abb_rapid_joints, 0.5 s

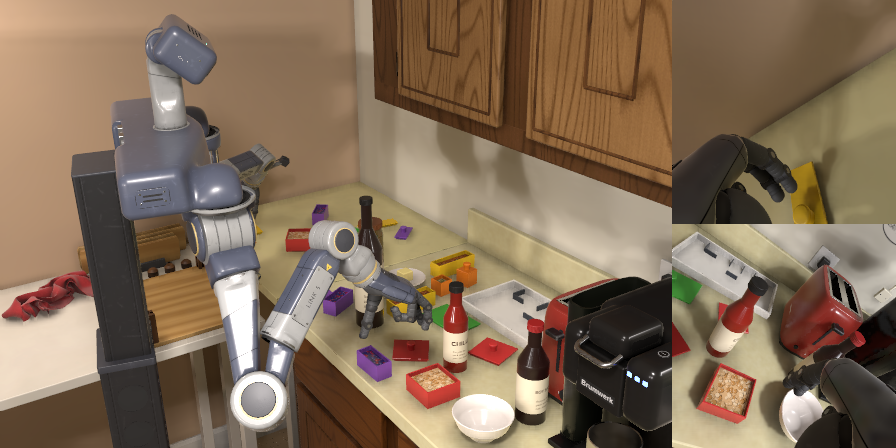R joints 81 42 -74 135 39 -98 26, 379 -254 200, 0 0 -100, 100 0 0, 96, tips 15 -12 123, 23 106 124, 6 106 125, -10 40 66, -22 39 60. L joints 84 60 -62 43 14 -72 73, 278 785 53, 0 0 -100, 38 -92 0, 28, tips 15 -26 124, 24 -68 125, 7 -68 125, -10 -40 66, -21 -40 59. Torso joints 722. Base. Camera -53 -1490 971, 24 89 -39, 96 -28 -5
T_ROB_R: MoveAbsJ [81.2,42.4,-73.7,134.6,38.8,-98.3,25.6], vmax, fine, tool0;
T_ROB_R: g_MoveTo 96.0;
T_ROB_R: Set_thumb [15.0,-12.3,123.0];
T_ROB_R: Set_index [23.2,105.5,124.3];
T_ROB_R: Set_middle [6.1,106.3,125.3];
T_ROB_R: Set_ring [-9.8,40.2,66.3];
T_ROB_R: Set_little [-21.5,38.6,59.9];
T_ROB_L: MoveAbsJ [83.9,60.1,-61.6,43.4,14.5,-72.1,73.1], vmax, fine, tool0;
T_ROB_L: g_MoveTo 27.7;
T_ROB_L: Set_thumb [14.6,-25.6,124.1];
T_ROB_L: Set_index [24.2,-68.2,125.3];
T_ROB_L: Set_middle [6.7,-68.4,125.4];
T_ROB_L: Set_ring [-9.9,-40.4,65.9];
T_ROB_L: Set_little [-21.2,-39.5,59.2];
Set_torso [722.4];
Set_base [0.0,0.0,0.0];

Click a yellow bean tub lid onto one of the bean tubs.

T_ROB_R: Set_thumb [14.9,-12.0,123.1];
T_ROB_R: Set_index [23.1,105.6,124.3];
T_ROB_R: Set_middle [5.9,106.3,125.3];
T_ROB_R: Set_ring [-9.8,40.2,66.2];
T_ROB_R: Set_little [-21.3,38.6,59.8];
T_ROB_L: MoveAbsJ [82.8,58.7,-61.6,40.4,13.5,-68.9,74.1], vmax, fine, tool0;
T_ROB_L: g_MoveTo 27.9;
T_ROB_L: Set_thumb [14.8,-25.4,124.0];
T_ROB_L: Set_index [24.1,-68.3,125.3];
T_ROB_L: Set_middle [6.6,-68.5,125.4];
T_ROB_L: Set_ring [-10.0,-40.0,65.5];
T_ROB_L: Set_little [-21.0,-39.8,58.7];
Set_base [-0.1,-0.1,0.0];
